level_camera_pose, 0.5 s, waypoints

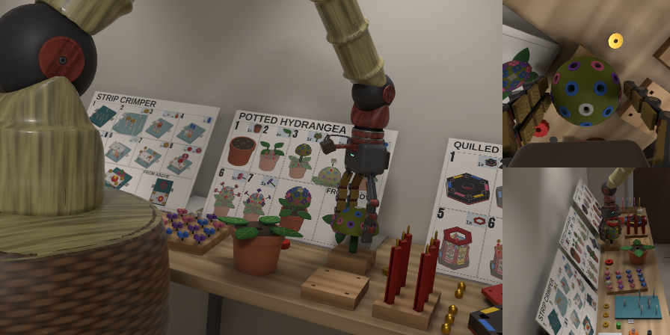R 242 331 1131, -1 100 0, 20 0 -98, 106. Base. Camera 412, 2 19 98, 100 -8 0
R560583533499600500520500402106 B500500500

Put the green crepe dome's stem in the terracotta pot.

R560583533499600500520500402090
